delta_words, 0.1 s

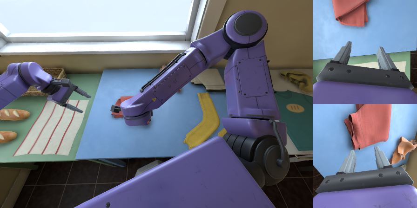R -63 481 253, -2 90 43, -5 -43 90, 52. L -353 471 306, 42 91 2, -25 14 -96, 70. Base. Head -24 57. Camera 1433, 0 84 54, 100 0 0

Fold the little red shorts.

R right 24 up 19 away 28 tipnear 9 tipright 1 open 4 L right 0 B500500500
